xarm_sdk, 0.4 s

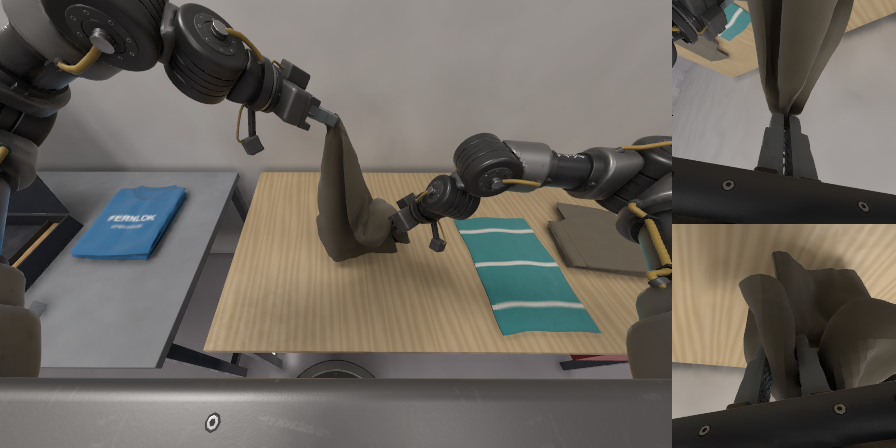R 510 -157 1014, 41 28 -87, -58 82 0, 23. L 541 15 1289, 47 -67 -57, 82 57 1, 4. Base. Head 0 52. Camera 126 0 1497, 62 0 -79, 0 -100 0
right.set_servo_cartesian([509.8, -156.6, 1013.5, -179.8, 29.7, -144.6])
right.set_gripper_position(179)
left.set_servo_cartesian([540.5, 15.3, 1289.2, 179.3, 55.1, 124.5])
left.set_gripper_position(28)
base.move(0.0, 0.0, 0.0)
head.move(0.1, 52.0)

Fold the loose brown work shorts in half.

right.set_servo_cartesian([509.5, -156.7, 1014.4, -180.1, 29.9, -144.7])
right.set_gripper_position(616)
left.set_servo_cartesian([540.2, 15.4, 1289.6, 179.3, 55.2, 124.5])
left.set_gripper_position(16)
